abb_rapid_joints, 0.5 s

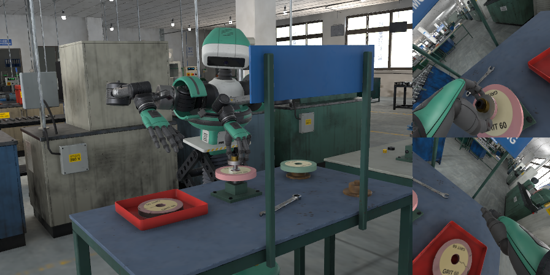R joints 74 106 -60 99 101 -58 -6, 438 -546 212, 0 1 -100, 100 1 0, 29, tips 55 104 75, 27 144 97, 4 153 102, -17 142 101, -39 121 88. L joints 101 -20 -93 72 56 -89 93, 444 -249 138, 1 0 -100, -100 0 -1, 51, tips 15 -12 124, 24 -79 125, 6 -77 125, -10 -43 56, -22 -42 50. Torso joints 222. Base. Camera 1604 -1161 475, -82 55 -17, 56 82 -4
T_ROB_R: MoveAbsJ [73.8,105.6,-59.9,99.2,101.5,-58.1,-6.1], vmax, fine, tool0;
T_ROB_R: g_MoveTo 29.5;
T_ROB_R: Set_thumb [55.2,103.8,74.8];
T_ROB_R: Set_index [26.7,143.6,96.7];
T_ROB_R: Set_middle [4.1,153.1,101.9];
T_ROB_R: Set_ring [-17.0,142.2,101.1];
T_ROB_R: Set_little [-39.5,121.1,87.7];
T_ROB_L: MoveAbsJ [101.0,-19.8,-93.0,72.0,55.9,-88.8,93.3], vmax, fine, tool0;
T_ROB_L: g_MoveTo 51.4;
T_ROB_L: Set_thumb [15.1,-11.6,124.5];
T_ROB_L: Set_index [23.8,-78.8,125.4];
T_ROB_L: Set_middle [6.0,-77.2,125.4];
T_ROB_L: Set_ring [-9.9,-43.2,55.6];
T_ROB_L: Set_little [-21.9,-41.7,50.5];
Set_torso [222.2];
Set_base [0.0,0.0,0.0];

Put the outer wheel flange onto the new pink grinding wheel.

T_ROB_R: MoveAbsJ [73.8,105.7,-59.9,99.2,101.5,-58.1,-6.1], vmax, fine, tool0;
T_ROB_R: g_MoveTo 29.4;
T_ROB_R: Set_thumb [55.5,104.2,75.0];
T_ROB_R: Set_index [26.6,143.8,96.2];
T_ROB_R: Set_middle [4.3,153.0,102.1];
T_ROB_R: Set_ring [-17.2,145.0,97.0];
T_ROB_R: Set_little [-40.0,122.9,85.1];
T_ROB_L: MoveAbsJ [98.2,-19.9,-92.1,71.6,52.9,-89.5,92.6], vmax, fine, tool0;
T_ROB_L: g_MoveTo 36.7;
T_ROB_L: Set_thumb [16.0,-26.0,123.3];
T_ROB_L: Set_index [23.5,-71.8,125.0];
T_ROB_L: Set_middle [6.0,-70.2,123.9];
T_ROB_L: Set_ring [-10.0,-43.5,55.5];
T_ROB_L: Set_little [-21.5,-41.7,50.4];
